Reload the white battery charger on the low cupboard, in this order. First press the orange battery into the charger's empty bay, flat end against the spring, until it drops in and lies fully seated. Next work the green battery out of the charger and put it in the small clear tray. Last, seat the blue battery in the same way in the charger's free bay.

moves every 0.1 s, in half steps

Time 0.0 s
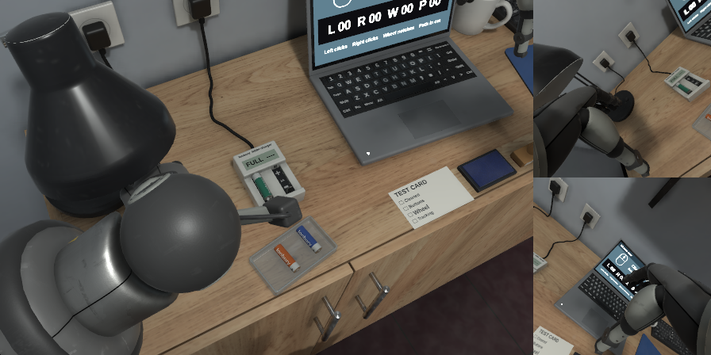C558 R567590360500600500457500590081t513490603i518589604m503590605r489590602l476588586e647577316 L480611304500600500543500410080t513510603i518411604m503410605r489410602l476412586e427598244

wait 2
Ri501500500r500491501l500498501
Rm501500500r500464495l502480506
Ri502500500m502500500r502446473l505455497
Rr502455456l506448474
Rl504465460
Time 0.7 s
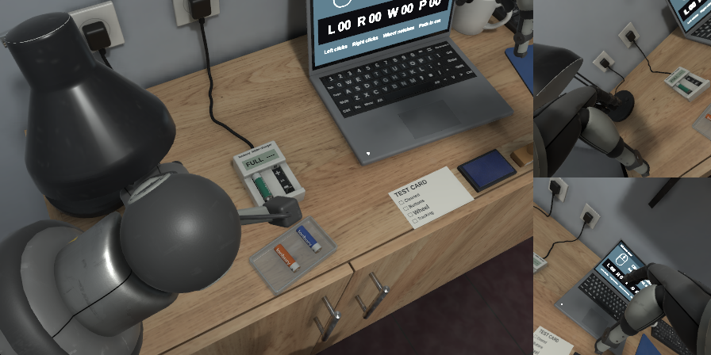C558 R567590360500600500457500590081t513490603i519589604m505590605r491537579l480545584e647577316 L480611304500600500543500410080t513510603i518411604m503410605r489410602l476412586e427598244

Rr501496480
Rl500499487
Ri500499501r500501495l500501495
R497502499500502500500t500503501i500494501m500496500 L500504500
R494506495500504500500t500507501i500490501m500493500 L497510499e495494491
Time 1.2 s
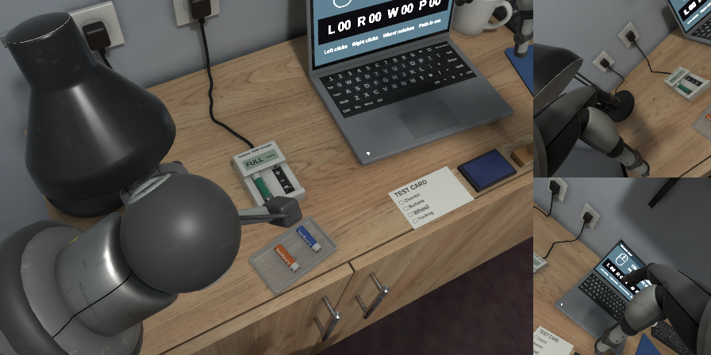C558 R566590360500600500458500591081t513490603i520587605m505589605r492534556l482533551e647577317 L480611304500600500543500410080t513510603i518411604m503410605r489410602l476412586e427599244

R484516488500510500500t500510501i500489500m500490500 L492530494e487490473
R473526479500520500500t500511500m500489500 L484552490500502500500e485500452
R459538471500530500500t500511500i500494499m500489500 L472570486503506501500e483512426
R451544465500536500500t500511500i500493500m500489500 L457576482504514501500e482512397
R450546461500536500500t500511500i500490500m500489500 L441574479507522502500e482500374
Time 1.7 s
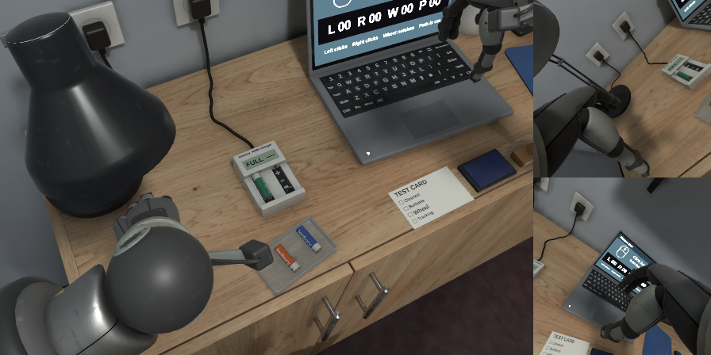C558 R558599354500600500478500598055t513505604i520573605m505573605r492534555l482533550e638581323 L473625301499600501537502407080t513510603i518411604m503410605r489410602l476412586e423599227

R450548461500536500500t500512500i500489500m500488500 L430568476511530503500
R448550462500538500500t500511500i500488500m500488500e423516543 L432558477511530503500
R448548462500538500500t500510500i500495500m500495500e422500539 L444544482509524501500
R449548464500538500500t500503500i500495500m500495500e421484535 L463530490506516500500
R448548462500538500500t500503500i500497500m500497500e418462534 L484514497504508501500
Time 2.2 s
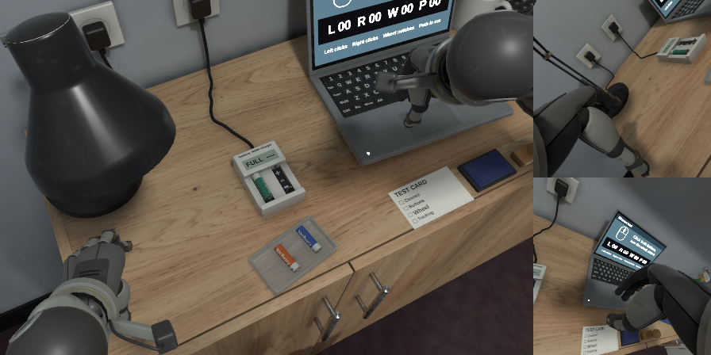C558 R544612343500600500513500599027t513520605i520560605m505560605r492534555l482533550e618584334 L458640296499600510515510402080t513510603i518411604m503410605r489410602l476412586e421591201

R450548461500538500500t500503499m500497499e413448531 L496504499
R451550463498538501500t501516496i499491498m500492497r500500498l501500498e407452525
R451550463498538501500t500501500i500499500m500499500r500499500l501500500e402466516 L500500500
R451548463500538500500t501508498i500495499m500495499r500500499l500500499e400482508
R450546461500538500500t499493502i501504501m500503502r500500501l500500501e402496501
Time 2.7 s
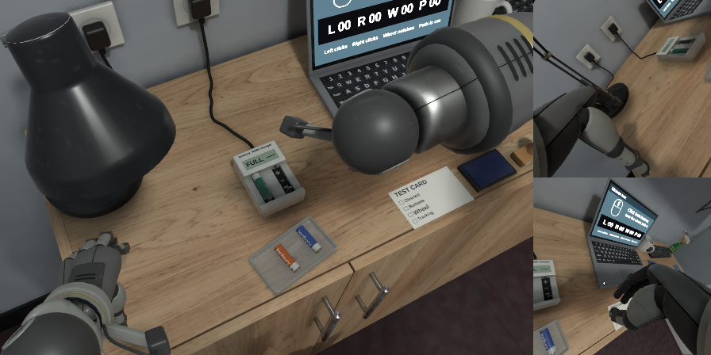C558 R530625333500600500547500588015t513527603i519554605m505554604r492533555l482533549e592574340 L457640296498599511514511402080t513510603i518411604m503410605r489410602l476412586e421591200

R448548462500538500500e406508496
R449550464500538500500e409510491
R451550463501536502500i500501500m500502500e414504487
R456552466501530502500e421498483
R461558470500522500500e440524481
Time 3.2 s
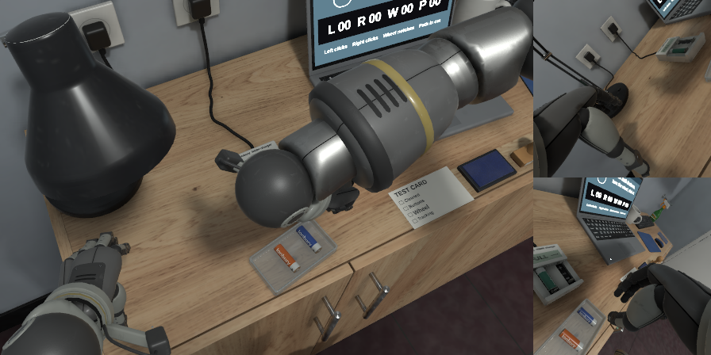C558 R518638323500600500572500569022t512522605i520557605m505556605r492534555l482533550e568575337 L457640296498599510514511402080t513510603i518411604m503410605r489410602l476412586e421591200

R469564476498514501500e464564484
R478568482e479578486
R482562489e483560484
R484550490
R491534490
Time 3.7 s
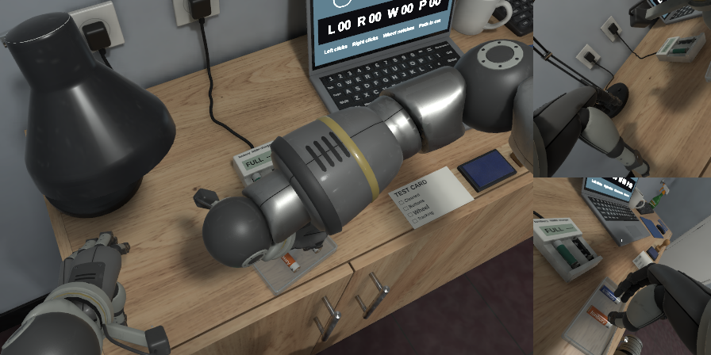C558 R511655318500600500578500563022t512522605i520556605m505557605r492534555l482533550e560590332 L457640296498599510514511402080t513510603i518411604m503410605r489410602l476412586e421591200

R494518495
R498508501
hold
hold
hold
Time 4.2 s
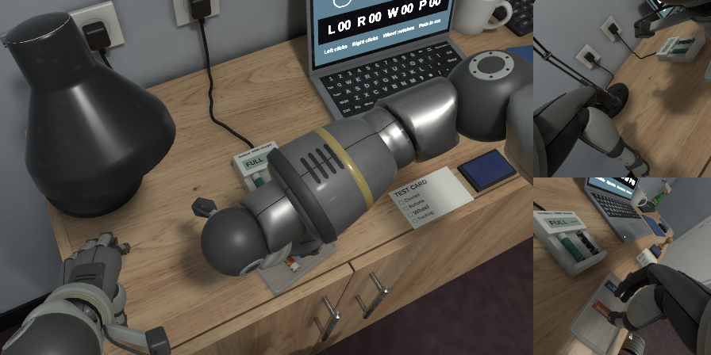C558 R510658317500600500578500563022t512522605i520556605m505557605r492534555l482533550e559592332 L457640296498599511514511402080t513510603i518411604m503410605r489410602l476412586e421591200

R500506500500502500500
R499516498
R499530498
R499538498
R501534497
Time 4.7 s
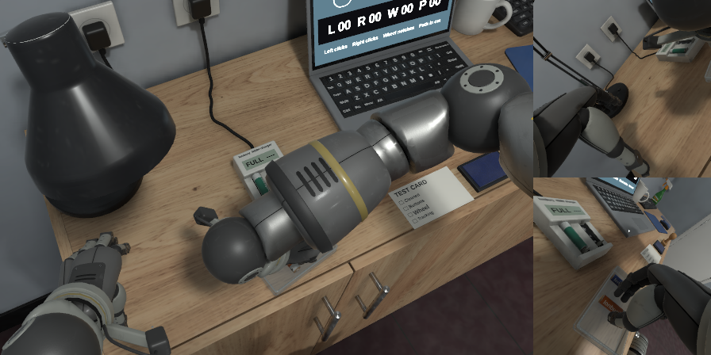C558 R510665317500600500578500562022t512522605i520556605m505557605r492534555l482533550e559595330 L457640296498599510514511402080t513510603i518411604m503410605r489410602l476412586e421591200

R500524500
R500514500
hold
hold
Rt500503500i500499500m500498500
Rt500506500i500495500m500495500
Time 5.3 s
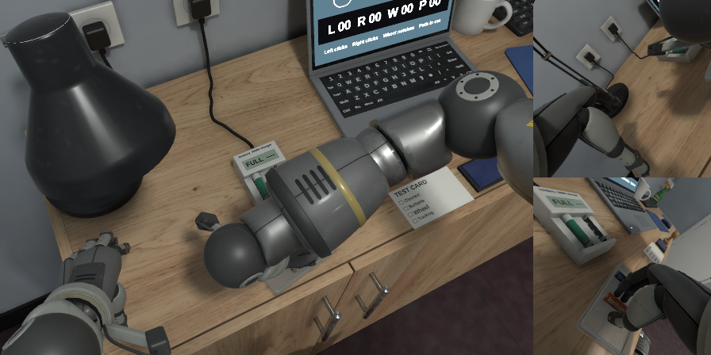C558 R510668317500600500578500562021t512522605i520556605m505557605r492534555l482533550e558597330 L457640296498599511514511402080t513510603i518411604m503410605r489410602l476412586e421591200

hold
Rt500505500i500495500m500495500
Rt500505500i500495500m500495500
Rt500501500i500498500m500499500
Rt501508498i499497499m500497499
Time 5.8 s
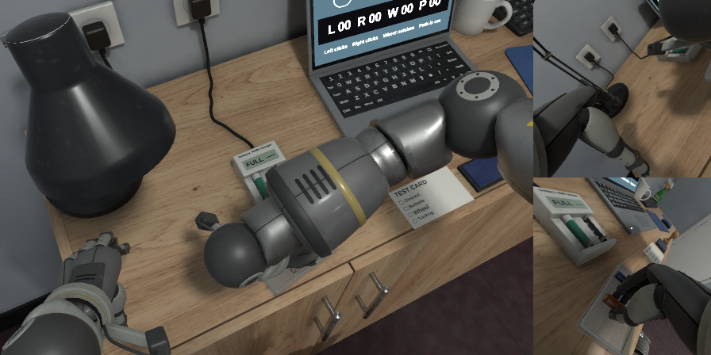C558 R510668317500600500578500562012t512527605i520551606m505551606r492534555l482533550e559597330 L457640296498599511514511402080t513510603i518411604m503410605r489410602l476412586e421591200

Rt502515495i499495498m500495497r500500498l500500498
Rt502519492i498492497m500492496l501500498
Rt502518493r500500497
Rt502518493i498490497m499490496l501500498
Rr500500498
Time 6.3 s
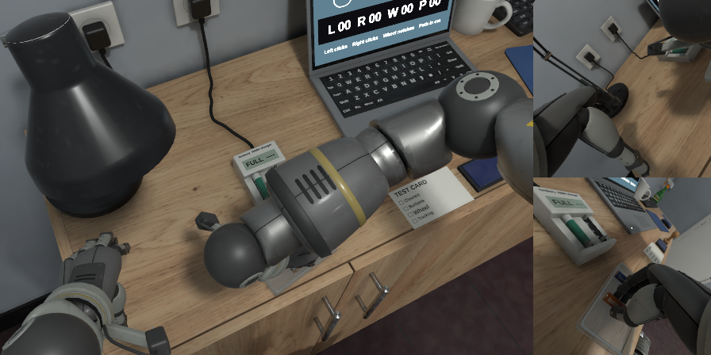C558 R510668317500600500578500562009t513530604i519551606m506551605r492534553l483533547e559597330 L457640296498599511514511402080t513510603i518411604m503410605r489410602l476412586e421591200

Rr500500498l500500498
hold
Ri499490496r500500498l500500498
hold
R500498500r500500498l500501498
R500492500
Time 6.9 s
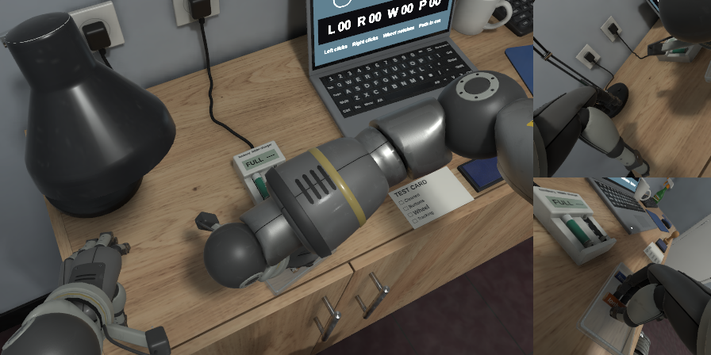C558 R510668317500600500578500562009t513529604i520551605m505551605r492533550l482533545e559597330 L457640296498599511514511402080t513510603i518411604m503410605r489410602l476412586e421591200

R500478500
R500466500r500501499l500501499
R499458504500492500500
R500458508500480500500
R500468515500462500500
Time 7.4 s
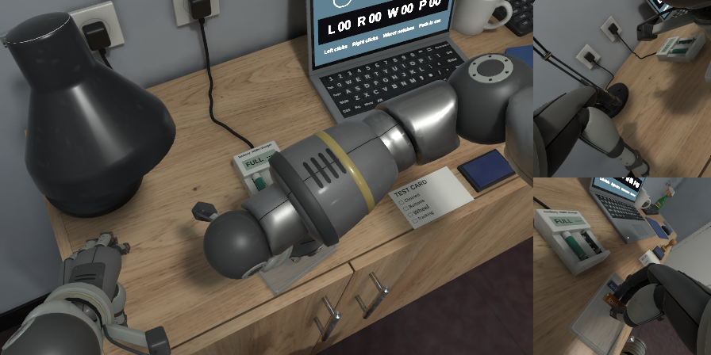C558 R509660318500600500575500566009t513529604i520551605m505551605r492534548l482535543e560592332 L457640296498599511514511402080t513510603i518411604m503410605r489410602l476412586e421591200

R500482521500448500500t501518494r500501499e516458516
R500490525500440500500e522454516
R500490527500436500500e530458516
R500490525500434500500e536460516
R500492525500434500500e540462515
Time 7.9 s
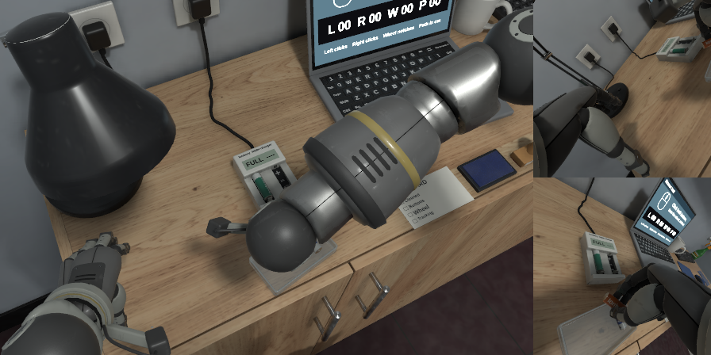C558 R509655324500600500526500597009t512529605i520550605m505551605r492535547l482535543e567580336 L457640296498599511514511402080t513510603i518411604m503410605r489410602l476412586e421591200

R500494525500434500500e547462515
R500492525500434500500e552464511
R500492527500436500500e555466510
R502492527500436500500e559468507
R501494525500434500500e558472505
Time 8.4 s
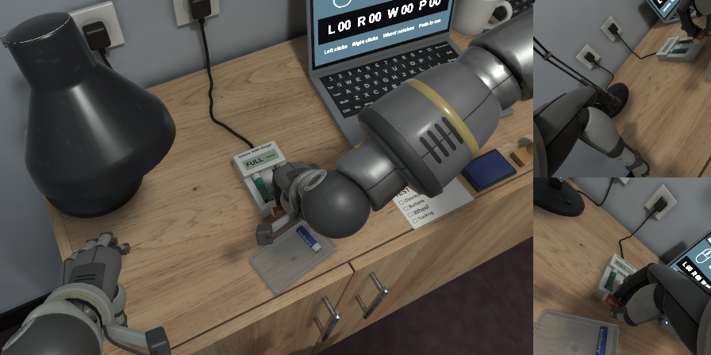C558 R510653331500600500465500594009t512529605i520550605m505551605r492535547l482535543e581571339 L457640296498599511514511402080t513510603i518411604m503410605r489410602l476412586e421591200

R499496523500434500500e553472502
R498498521498436501500e555488502
R499498523498436501500e554496500
R501500523500434500500e547496498
R500500521500434500500e535496497
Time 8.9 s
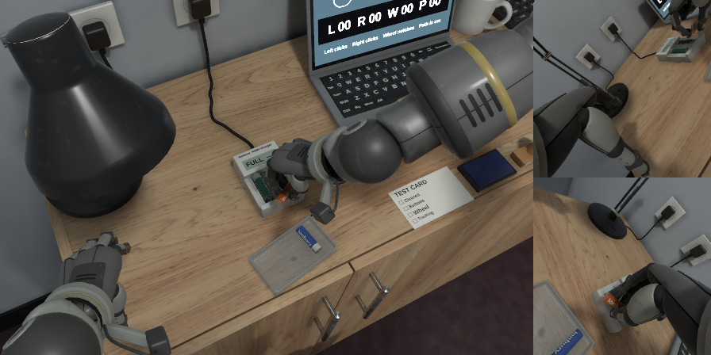C558 R509652338501600500417501555009t512529605i520550605m505551605r492535547l482535543e595567339 L457640296498599511514511402080t513510603i518411604m503410605r489410602l476412586e421591200

R500502521500434500500e518488497
R500502519498436501500e486460496
R498498513499452503500e461442495
R498498507501470502500e450442493
R499500504500478500500e445446490
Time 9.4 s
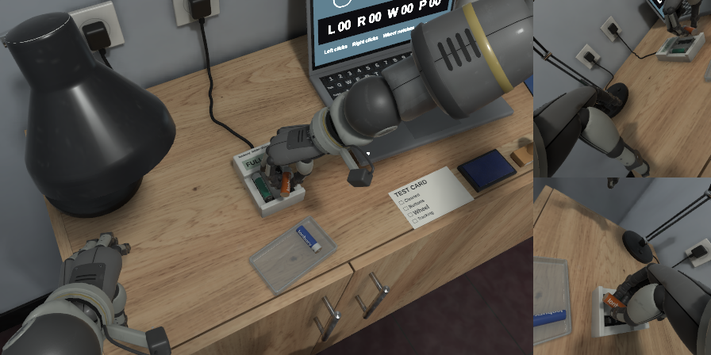C558 R509653342500600499401500510009t512529605i520550605m505551605r492535547l482535543e591557338 L457640296498599510514511402080t513510603i518411604m503410605r489410602l476412586e421591200

R495500510502482499500e485492498
R497500509502482499500e543556510
R504502507500480500500
R505500511498472501500
R498502515496460499500e539596503
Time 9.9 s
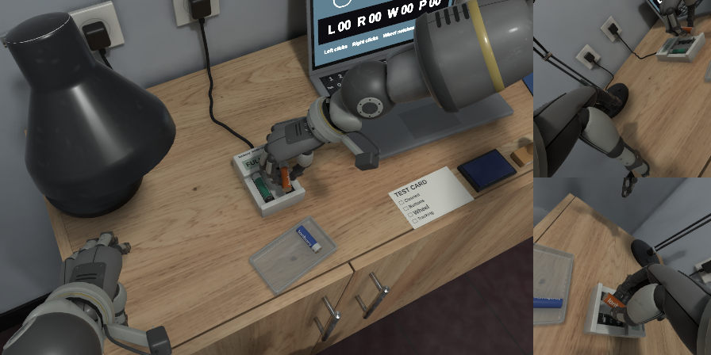C558 R509653344500600500400500490009t512529605i520550605m505551605r492535547l482535543e597567339 L457640296498599511514511402080t513510603i518411604m503410605r489410602l476412586e421591200

R500504519493452498500
R503508522489454497500
R500506519486462496500
R499506509488476495500
R497502505495490497500
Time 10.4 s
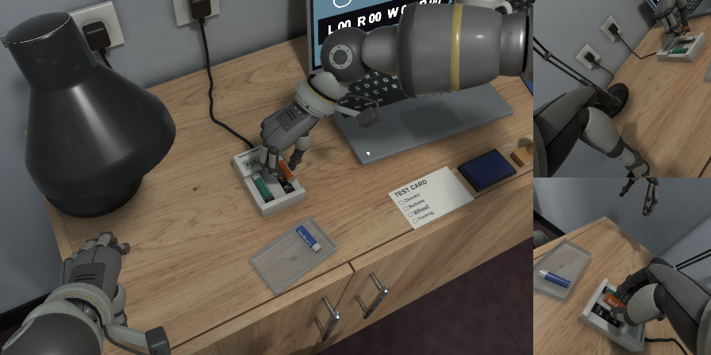C558 R509654349505599490410500456009t512529605i520550605m505551605r492535547l482535543e594584339 L457640296498599511514511402080t513510603i518411604m503410605r489410602l476412586e421591200

hold
R500500500
hold
hold
R501510502495500497500
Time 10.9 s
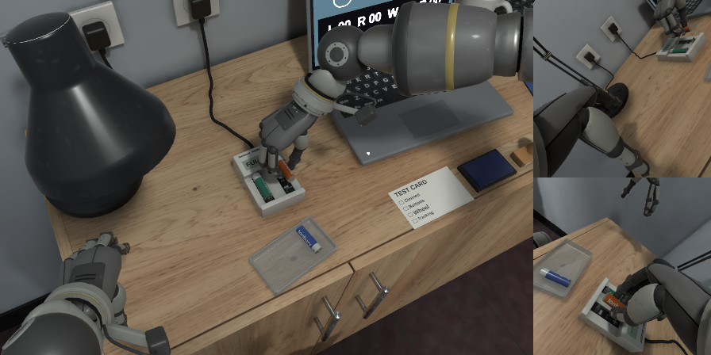C558 R509654349505599489411500455009t512529605i520550605m505551605r492535547l482535543e594584339 L457640296498599511514511402080t513510603i518411604m503410605r489410602l476412586e421591200

R501518504492500496500
R501524504495500497500
R501520502
R500514500
R499510503
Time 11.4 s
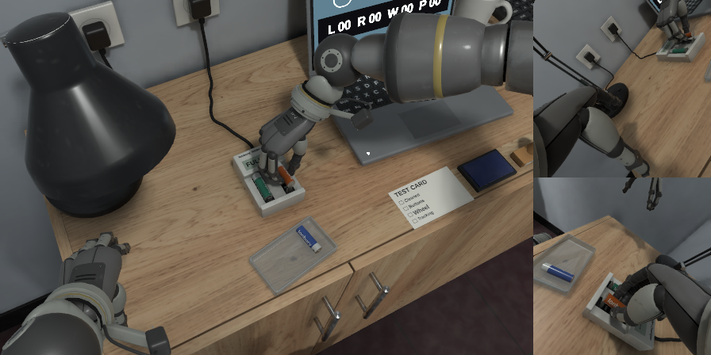C558 R509659350507599486411500455009t512529605i520550605m505551605r492535547l482535543e591588338 L457640296498599511514511402080t513510603i518411604m503410605r489410602l476412586e421591200

R499506504
R497502505
hold
R497500503
R499502503507500502500
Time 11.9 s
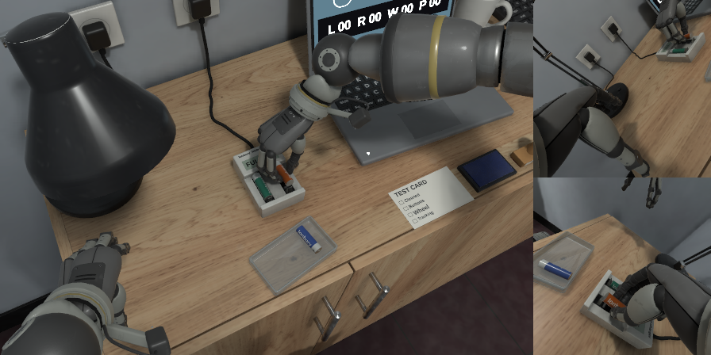C558 R509660351507599486411500455009t512529605i520550605m505551605r492535547l482535543e590589338 L457640296498599511514511402080t513510603i518411604m503410605r489410602l476412586e421591200

R502504499513500507500
R504504499518500509500e521488502
R503506497515502508500
R499506498510500505500
R499510498505500503500
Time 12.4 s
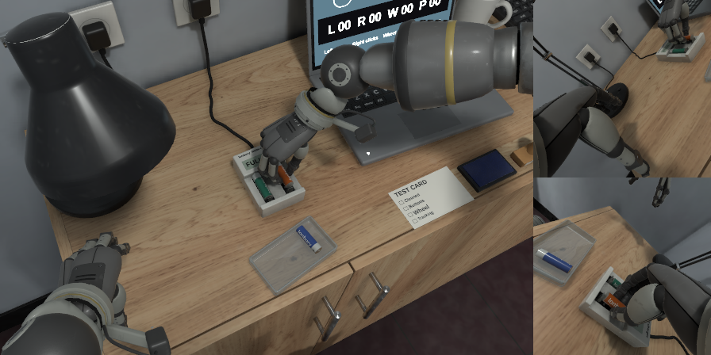C558 R509661350501600499411500455009t512529605i520550605m505550605r492535547l482535543e594587338 L457640296498599511514511402080t513510603i518411604m503410605r489410602l476412586e421591200

R500510500t502519492i499492497r499501499
R502510499
R500510500
R500510500497500499500
hold
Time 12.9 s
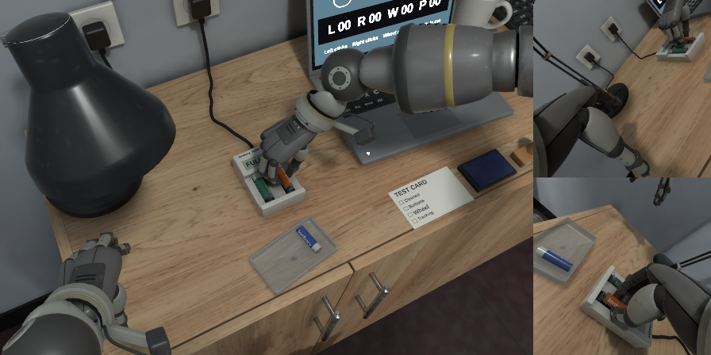C558 R509662350500600499410500456009t512529604i520550605m505550605r491536547l482535543e594587338 L457640296498599511514511402080t513510603i518411604m503410605r489410602l476412586e421591200

hold
R500504500t501514495i499494498m500493497
R500500500500500500500t500505499i500498500m500498499
Rt500499500i500501500m500501500
R500500500
R500494500i500501500m500501500
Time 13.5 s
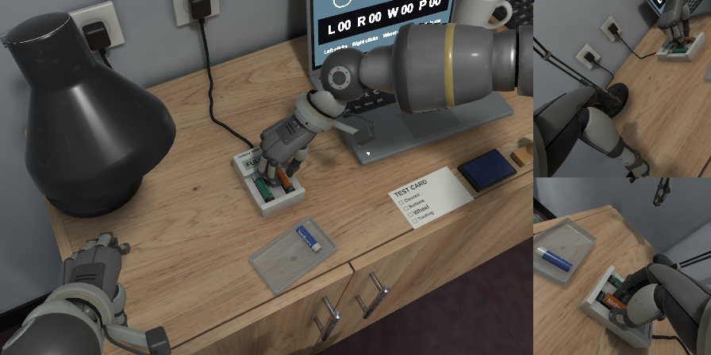C558 R509662350500600499410500455012t512527605i520552605m505552605r491536547l482535543e595587338 L457640296498599511514511402080t513510603i518411604m503410605r489410602l476412586e421591200

R500486500i500499500m500499500
R500480500503498501500t500502500
R499478498t500501500r500500501l500500501
R499486498i500499500r500499503
Rl500498504
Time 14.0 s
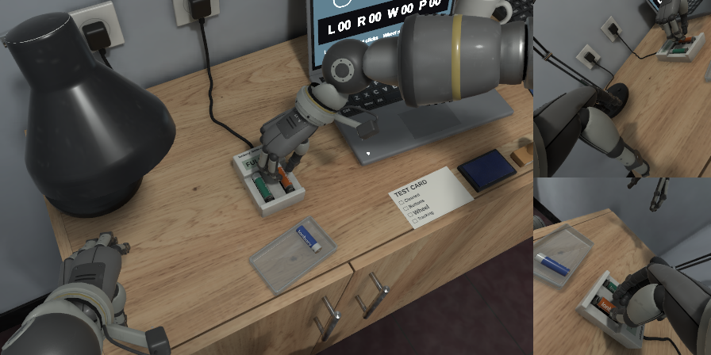C558 R509658350500600500411500455010t512528605i520551605m505551605r491536548l481535544e596585339 L457640296498599511514511402080t513510603i518411604m503410605r489410602l476412586e421591200

Rr500498505l500499503
Rt500504500i500497500m500496500r500499506l501499506
Rt500505500i500495500m500495500
Rt500505500i500495500m500495500
Rt500505500i500494500m500494500
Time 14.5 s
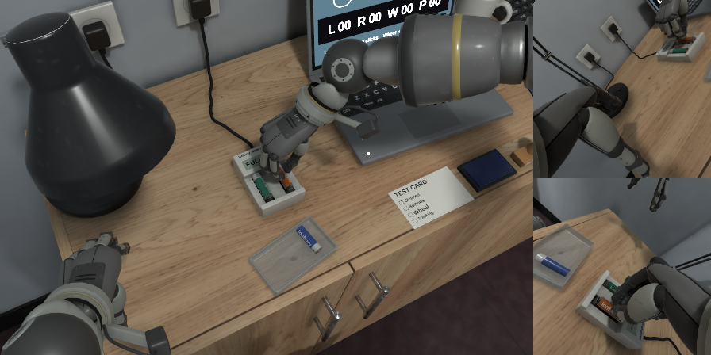C558 R509658350500600500411500455002t512532605i520546606m505547606r491534555l482533550e596585339 L457640296498599511514511402080t513510603i518411604m503410605r489410602l476412586e421591200

R500502500i500497500m500499500
R500506500t501506498i499496499m500497499l500500499
R500510500t501513495i498493497m499493496r500500498l500500498
R498512501t502518492i497491496m499490495
R498514501t501509497i499495498m500495498r500500498l501500498
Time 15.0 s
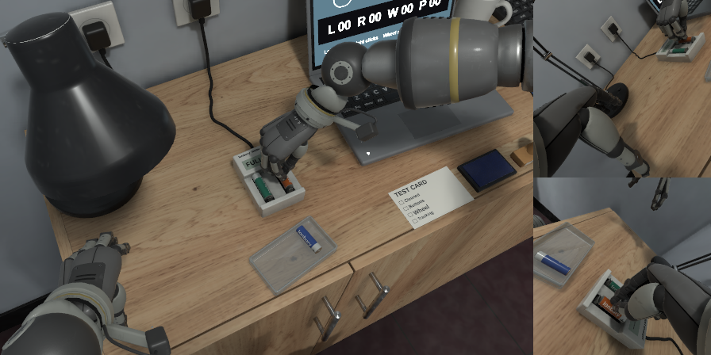C558 R509659350500600500411500455000t512538604i520542605m505542604r491534554l482533549e595586338 L457640296498599511514511402080t513510603i518411604m503410605r489410602l476412586e421591200

R502518499t501505498i499497499m500497499r500500498l501501498
R502518499t502511496i499494498m500495498r500500498e494504500
R502516499t502516493i498492497m499493497r500500498l500500498
R502518499m499493497r500500498l500500498
Rr500500498
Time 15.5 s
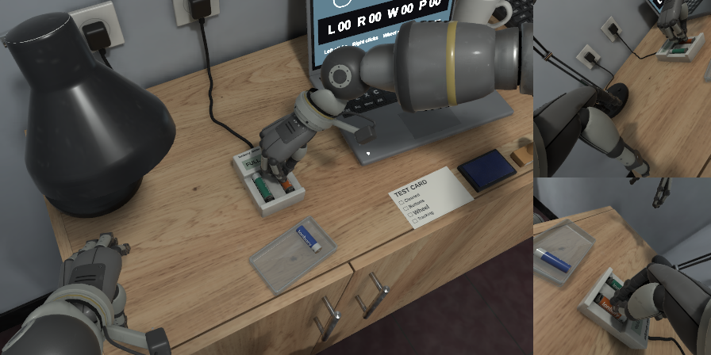C558 R508661350499600500411500455000t512537604i520541605m504541604r491534551l482534546e594586338 L457640295498599511514511402080t513510603i518411604m503410605r489410602l476412586e421591200

Rt502515493m500494497r500500498l500500498
Rt501510497i498497499m501497499r500501498l500501498
Rt501506498i499498499m501499500r500501499l500501499
R502514499r500501501l500500501
R501506497t500507497m500498499
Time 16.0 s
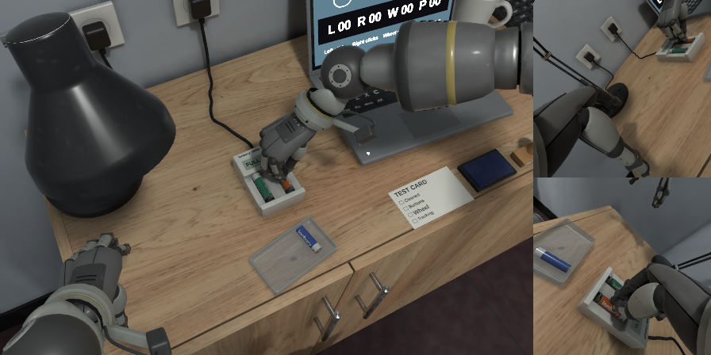C558 R508661351500600500411500455000t513537604i520542605m505540604r492535549l482535544e594586338 L457640296498599510514511402080t513510603i518411604m503410605r489410602l476412586e421591200

R501494497t500509497i498495498
R501482497t501510496m500497499
R502472499t501511496i498494498r500500499
R500472500t501512495m499495497l501500499
R500478500t501513495i498493497m499494497
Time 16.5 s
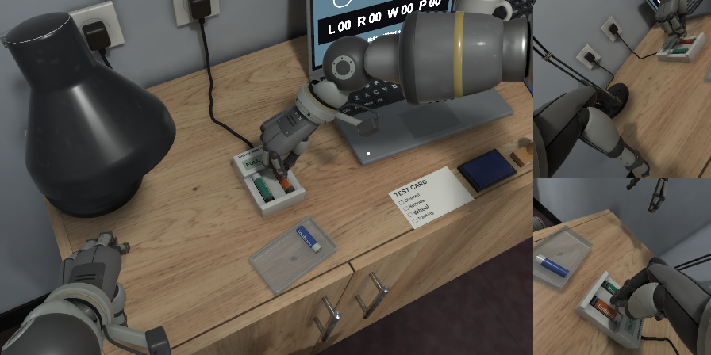C558 R509656350500600500411500455000t513538604i521542606m505542605r492535549l482534545e596584339 L457640296498599511514511402080t513510603i518411604m503410605r489410602l476412586e421591200

R500482500i497493497r500501499
R500488500t501514494i497492497m499493497r500501499l500501499
Rr500501499
Rt501512495m500494497r500500499
Rt501504498i499496498m501498499r500501498l500501498
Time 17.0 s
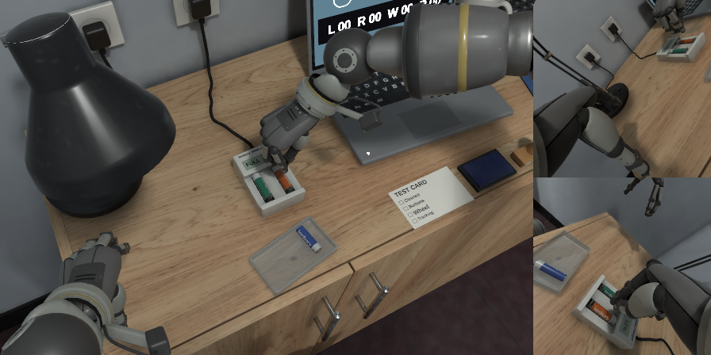C558 R509653350500600500411500455000t512539604i520542605m504540605r492536548l482535544e597582339 L457640296498599511514511402080t513510603i518411604m503410605r489410602l476412586e421591200

Rt500499500i500499500m501501501r500499500l500499500
R500500500r500499503l500499502
Rt500502499m499500500l501498504
Rr500499503
Rr500500502
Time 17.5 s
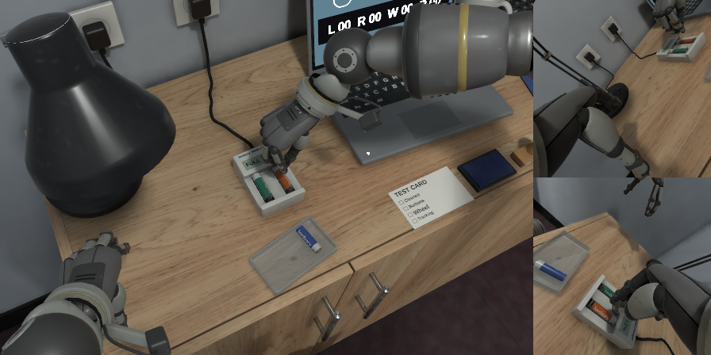C558 R509653350500600500411500455000t513537604i521543606m504542605r492535551l482533546e597582339 L457640296498599511514511402080t513510603i518411604m503410605r489410602l476412586e421591200

Rt500503499m500499499l500500501
hold
Rt500499500i501503501m500498499
Rt499484503i501517503m499492488
Rt499472503i498534502m499490473r500500501l500500501
